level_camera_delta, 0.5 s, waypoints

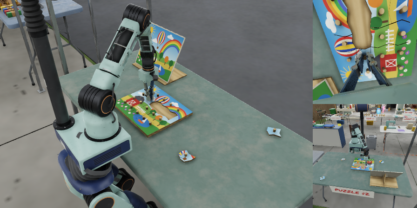R -70 977 1392, 0 100 0, -74 0 -67, 12. Base. Camera 1019, -2 59 80, 100 3 0

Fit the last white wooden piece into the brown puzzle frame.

R500500500500500500522 B500500500
